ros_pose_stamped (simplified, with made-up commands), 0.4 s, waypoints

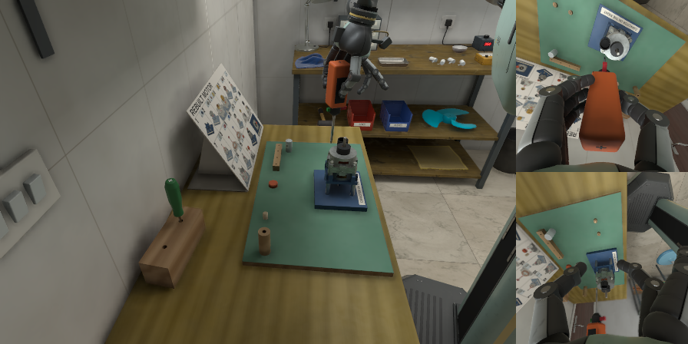R 463 -138 1078, -5 30 -95, -99 -17 0, 45, tips 0 -33 145, 23 102 129, 0 30 147, -23 102 129. L 457 78 1163, 20 12 -97, -58 81 -1, 36, tips 0 29 144, 23 -20 146, 0 -24 146, -23 -24 146. Base. Camera 310 858 1459, 36 -73 -58, -91 -41 -4
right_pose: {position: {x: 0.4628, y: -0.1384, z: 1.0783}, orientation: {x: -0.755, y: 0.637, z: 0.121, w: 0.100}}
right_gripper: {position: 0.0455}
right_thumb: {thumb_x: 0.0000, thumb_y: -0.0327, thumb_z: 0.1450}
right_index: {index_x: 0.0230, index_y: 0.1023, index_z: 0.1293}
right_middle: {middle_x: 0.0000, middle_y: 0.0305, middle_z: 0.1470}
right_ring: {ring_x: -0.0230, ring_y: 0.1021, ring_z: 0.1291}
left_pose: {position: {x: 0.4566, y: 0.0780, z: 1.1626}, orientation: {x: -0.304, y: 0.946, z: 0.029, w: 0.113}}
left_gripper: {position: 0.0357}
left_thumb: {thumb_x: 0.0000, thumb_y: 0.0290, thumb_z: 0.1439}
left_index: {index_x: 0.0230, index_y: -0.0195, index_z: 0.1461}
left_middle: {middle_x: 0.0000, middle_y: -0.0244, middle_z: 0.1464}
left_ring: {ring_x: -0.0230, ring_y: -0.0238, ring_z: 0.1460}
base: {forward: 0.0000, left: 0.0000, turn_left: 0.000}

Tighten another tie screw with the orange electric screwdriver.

right_pose: {position: {x: 0.4621, y: -0.1369, z: 1.0786}, orientation: {x: -0.755, y: 0.637, z: 0.120, w: 0.099}}
right_thumb: {thumb_x: 0.0000, thumb_y: -0.0324, thumb_z: 0.1449}
right_index: {index_x: 0.0230, index_y: 0.1014, index_z: 0.1300}
right_middle: {middle_x: 0.0000, middle_y: 0.0301, middle_z: 0.1469}
right_ring: {ring_x: -0.0230, ring_y: 0.1014, ring_z: 0.1299}
left_pose: {position: {x: 0.4412, y: 0.1259, z: 1.1587}, orientation: {x: -0.264, y: 0.958, z: 0.021, w: 0.112}}
left_gripper: {position: 0.0209}
left_thumb: {thumb_x: 0.0000, thumb_y: -0.0003, thumb_z: 0.1323}
left_index: {index_x: 0.0230, index_y: -0.0030, index_z: 0.1401}
left_middle: {middle_x: 0.0000, middle_y: -0.0062, middle_z: 0.1403}
left_ring: {ring_x: -0.0230, ring_y: -0.0070, ring_z: 0.1402}
